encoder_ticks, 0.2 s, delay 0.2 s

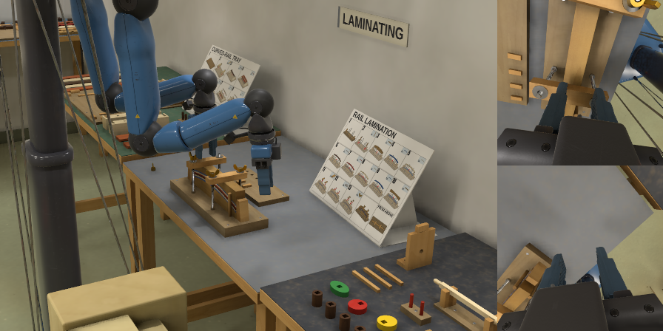R joints 40 -4 121 0 -112 -3, 338 -432 196, 8 -6 -100, -60 -80 1, 44. L joints -46 4 107 0 -111 -42, 341 -53 164, 0 0 -100, -100 -3 0, 36. Torso joints 844. Base. Camera -539 -1961 935, 44 82 -36, 88 -47 1
2504,2007,3429,2048,773,2010,44,1525,2095,3264,2047,786,1565,36,844,0,0,2048

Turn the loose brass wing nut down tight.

2503,2007,3429,2048,773,2011,44,1532,2027,3339,2051,780,1596,36,844,0,0,2048
